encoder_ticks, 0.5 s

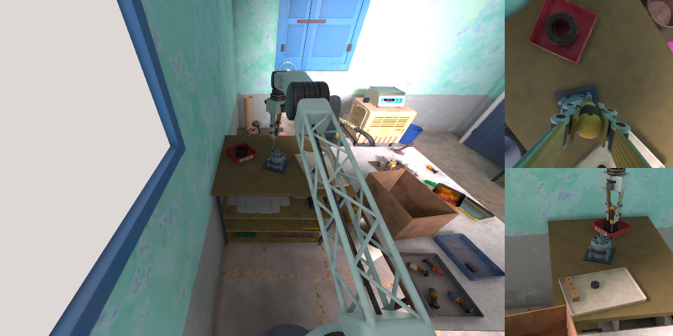R joints -4 69 33 0 77 137, 1122 75 226, 1 0 -100, 74 -68 1, 29. Torso joints 199. Base. Camera 64 211 837, 75 1 -66, 1 -100 0
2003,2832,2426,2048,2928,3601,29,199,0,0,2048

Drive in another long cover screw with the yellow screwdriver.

2004,2837,2416,2049,2940,3072,0,199,0,0,2048
